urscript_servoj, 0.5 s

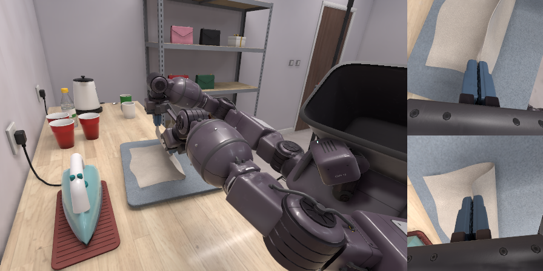R joints -46 98 117 84 92 -113 -86, 606 -642 1058, -1 -13 -99, -100 7 0, 2. L joints 157 14 -70 68 -83 59 7, 643 -376 1064, 7 -69 -72, -100 -10 -1, 2. Torso joints 13. Camera 878 221 1380, -47 -79 -39, -87 49 5
servoj([-0.8067, 1.7173, 2.0386, 1.4646, 1.6142, -1.9783, -1.5065]) # right
rq_move(250) # right
servoj([2.7431, 0.2371, -1.2277, 1.1869, -1.4495, 1.0261, 0.1168]) # left
rq_move(250) # left
set_torso([0.013])

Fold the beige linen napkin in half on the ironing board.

servoj([-0.8386, 1.8378, 1.9385, 1.3550, 1.5461, -1.8526, -1.5215]) # right
rq_move(255) # right
servoj([2.6537, 0.2257, -1.2853, 1.1067, -1.5428, 0.9052, 0.1458]) # left
rq_move(251) # left
